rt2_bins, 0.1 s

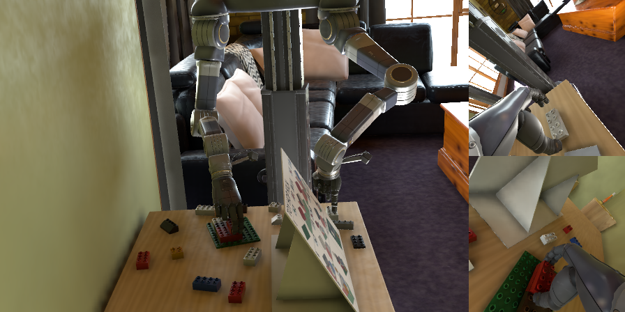R 511 -72 43, 0 -1 -100, 91 42 0, 58, tips 15 7 124, 24 79 125, 7 79 124, -10 43 56, -22 42 51. L 348 195 47, 0 -1 -100, 99 16 0, 76, tips 15 -1 124, 24 -92 125, 7 -92 125, -10 -40 66, -22 -39 60. Base. Camera 2009 310 777, -92 -22 -32, -21 97 -8

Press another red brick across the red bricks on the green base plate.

0 128 128 133 128 128 128 141 127 113 133 128 134 130 129 134 130 128 128 128 128 128 128 128 128 128 128 128 128 53 128 128 128 128 128 128 128 128 128 128 128 128 128 128 128 128 128 128
